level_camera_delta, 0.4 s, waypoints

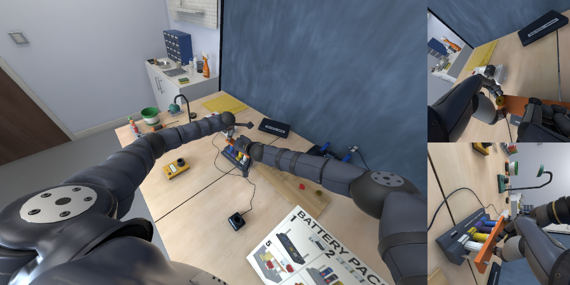R 158 571 514, 39 74 55, -81 0 58, 2, tips 14 35 125, 16 60 125, 6 44 74, -10 40 66, -21 39 59. L 90 570 598, 0 100 0, -20 0 -98, 30, tips 16 -25 124, 23 -70 125, 6 -69 125, -10 -40 66, -22 -39 59. Base. Head 29 46. Camera 686, 0 71 70, 100 0 0

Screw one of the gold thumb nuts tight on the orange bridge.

R501507500499500500502t503499501i500501500m500500500r500500500l500500501 L501501501500500500488t500494500i501508500m500505500r500500500l500500500 B500500500
